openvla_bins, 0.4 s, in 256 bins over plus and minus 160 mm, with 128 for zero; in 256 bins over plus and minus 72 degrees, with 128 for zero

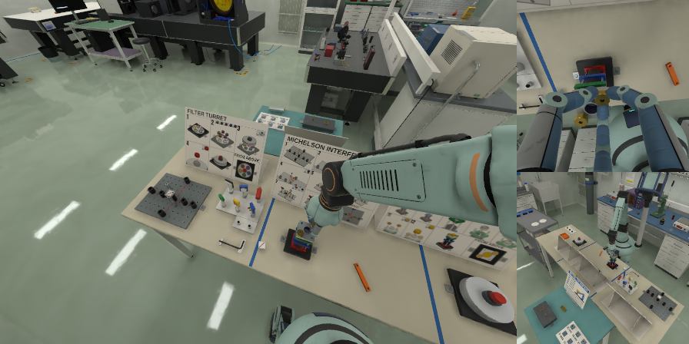R 185 170 557, 1 63 78, 55 65 -53, 17, tips 0 -16 146, 13 7 147, -16 9 147. Base. Camera 699, 0 -63 -78

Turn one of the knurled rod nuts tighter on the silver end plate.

128 128 128 128 128 128 61 128 119 128 137 132 128 121 132 128 128 128 128
